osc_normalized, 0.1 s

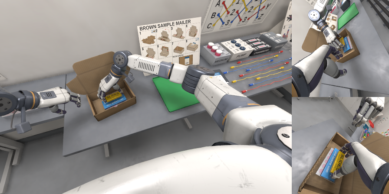R 543 26 68, 0 0 -100, -20 98 0, 82, tips 15 -7 124, 21 89 125, 4 90 125, -13 81 122, -28 82 109. L 479 201 146, 18 1 -98, -35 94 -6, 45, tips 15 -17 125, 24 -77 125, 6 -77 125, -10 -40 66, -22 -39 60. Base. Head -19 55. Camera 119 -23 613, 55 -18 -82, -32 -95 0

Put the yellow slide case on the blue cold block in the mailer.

[0.000, -0.001, -0.040, 0.000, 0.000, 0.000, -0.39, 0.000, 0.000, 0.000, 0.000, 0.000, 0.000, 0.000, 0.000, 0.000, 0.000, 0.000, 0.000, 0.000, 0.000, 0.000, 0.000, 0.000, 0.000, 0.000, 0.000, 0.000, 0.05, 0.000, 0.000, 0.000, 0.000, 0.000, 0.000, 0.000, 0.000, 0.000, 0.000, 0.000, 0.000, 0.000, 0.000, 0.000, 0.000, 0.000, 0.000, 0.000, 0.000]
